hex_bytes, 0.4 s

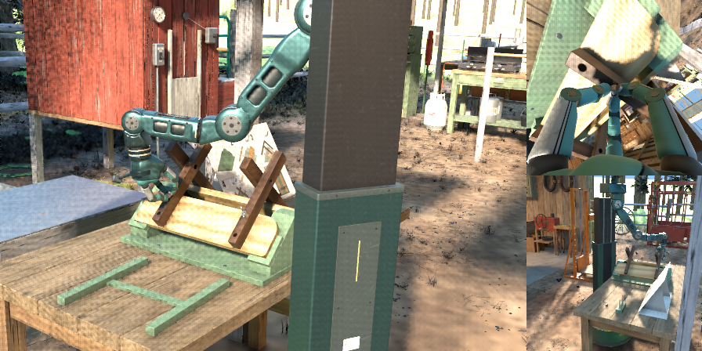R -259 492 1704, 39 74 56, 30 -67 68, 12, tips 0 -15 151, 13 7 151, -11 7 151. Base. Camera 641, 1 25 97, 100 -4 0

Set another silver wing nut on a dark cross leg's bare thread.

7FB8028007F580D8ABFFF8008187E87E47E57E58247DB7E6800800800
